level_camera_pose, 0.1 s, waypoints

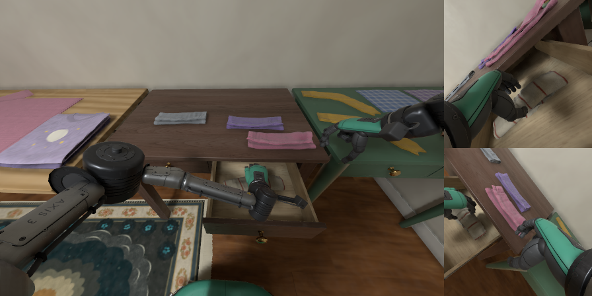R 331 334 309, -1 100 2, -36 -2 93, 56, tips 15 11 124, 24 82 125, 6 82 125, -10 40 66, -21 39 59. L 123 508 316, 3 95 32, -14 32 -94, 46, tips 15 -16 124, 21 -78 126, 4 -77 125, -12 -78 122, -28 -80 109. Base. Head 3 32. Camera 1199, -2 71 70, 100 3 0
R583583327499600502464498593056t500500500i500500500m500500500r500500500l500500500 L531627329503595532486532406046t500500500i500500500m500500500r500500500l500500500 B500500500 E500500

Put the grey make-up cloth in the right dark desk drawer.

R583583327502600503463498593056 L530617326503594534486534407046i500499499m501501500l500499500 B499500500 E499500
